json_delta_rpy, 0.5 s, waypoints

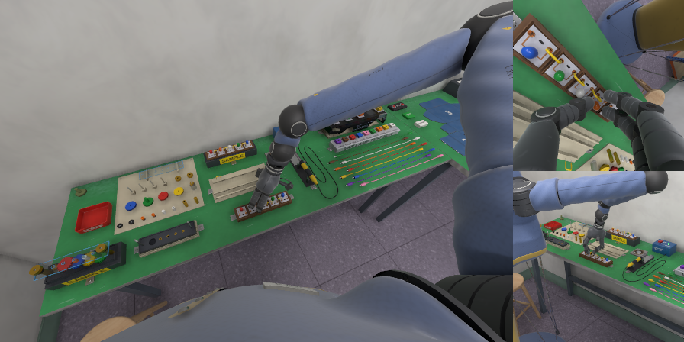R 486 -47 63, -16 29 -94, -85 44 28, 13, tips 0 -19 176, 15 17 178, -15 16 178. Base. Head -5 52. Camera 131 -12 729, 61 -5 -79, -8 -100 0

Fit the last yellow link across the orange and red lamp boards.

{"arm": {"position": {"x": 33.7, "y": 36.0, "z": 30.6}, "rotation": {"roll": 0.1, "pitch": -1.0, "yaw": 0.6}, "grip": 0.10, "thumb": {"thumb_x": 0.0, "thumb_y": -1.4, "thumb_z": 0.0}, "index": {"index_x": 0.0, "index_y": 1.4, "index_z": -0.2}, "middle": {"middle_x": 0.0, "middle_y": 2.0, "middle_z": 0.2}}}
